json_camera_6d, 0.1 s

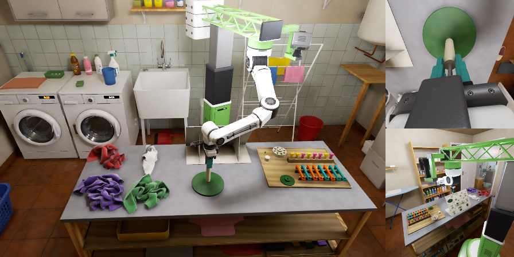R 87 195 1351, -1 83 56, 20 55 -81, 25. Base. Camera 1074, 0 -83 -56
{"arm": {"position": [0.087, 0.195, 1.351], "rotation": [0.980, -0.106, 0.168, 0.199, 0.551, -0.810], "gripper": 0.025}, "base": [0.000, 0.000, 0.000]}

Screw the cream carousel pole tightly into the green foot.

{"arm": {"position": [0.087, 0.198, 1.353], "rotation": [0.980, -0.107, 0.168, 0.199, 0.550, -0.811], "gripper": 0.013}, "base": [0.000, 0.000, 0.000]}
